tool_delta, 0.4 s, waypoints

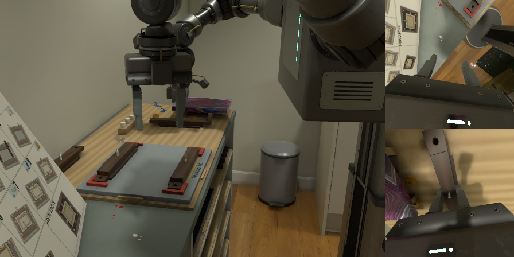R -38 442 1403, 0 100 0, -8 0 -100, 29. L -58 235 737, 0 100 0, 97 0 22, 62. Base. Camera 472, 0 32 95, 100 -1 0

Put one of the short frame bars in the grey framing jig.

R497533474500501477471 L501500500
